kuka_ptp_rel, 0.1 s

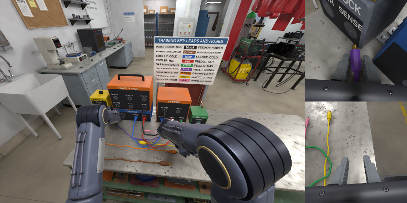R joints -62 40 -38 109 -35 74 134, 382 -179 155, 1 -71 -70, -100 0 0, 28. L joints -2 55 -22 77 -79 24 101, 675 403 17, 51 49 -71, 69 -72 0, 25. Torso joints 511. Base. Camera 60 10 690, 80 8 -59, 10 -100 0

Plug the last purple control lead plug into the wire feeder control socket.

L: GRIP(0.0)
